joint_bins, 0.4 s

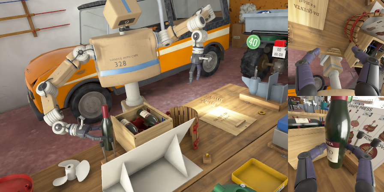R joints 31 58 -55 78 -22 45 122, 443 -260 154, 40 89 -21, 92 -38 13, 49, tips 0 -32 145, 0 34 146. L joints 131 50 -122 114 -67 25 -78, 373 294 293, 6 -20 -98, 62 -76 20, 86, tips 0 51 146, 0 -51 146. Torso joints 553. Base. Camera 1338 -256 730, -88 22 -42, 30 94 -14

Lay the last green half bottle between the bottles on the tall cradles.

232 128 63 126 52 146 54 70 128 128 128 128 128 128 128 128 128 128 128 128 128 174 128 128 128 128 128 128 128 128 128 128
